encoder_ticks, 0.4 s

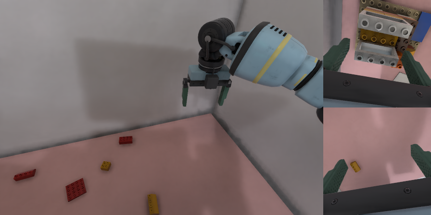R joints 113 23 -78 72 -92 102 -132, 588 -153 315, 0 0 -100, 0 -100 0, 110. L joints 102 85 -109 58 106 -65 -15, 335 746 94, 0 0 -100, 26 -97 0, 90. Torso joints 449. Base. Camera 174 -3 634, 77 -3 -63, -3 -100 0
3333,2315,1159,2866,996,3213,550,110,3204,3013,803,2711,3253,1309,1875,90,449,0,0,2048

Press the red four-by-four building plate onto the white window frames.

3333,2315,1158,2866,996,3213,550,110,3255,3054,855,2764,3183,1228,1909,90,449,0,0,2048
